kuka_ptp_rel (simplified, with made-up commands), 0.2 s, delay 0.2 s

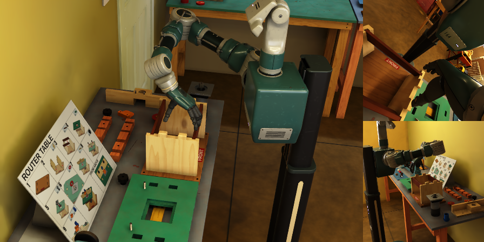R joints 107 39 -100 120 133 -84 -99, 327 -47 236, 11 7 -99, -99 13 -10, 94, tips 15 -8 124, 22 102 125, 4 101 126, -13 101 122, -28 101 104. Torso joints 691. Base. Camera 388 1389 1172, -4 -84 -55, -100 2 3

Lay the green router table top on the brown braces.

PTP_REL {A1 -1.73, A2 -7.78, A3 -0.12, A4 -8.83, A5 -1.11, A6 0.96, A7 -0.93}
GRIP(96.0)
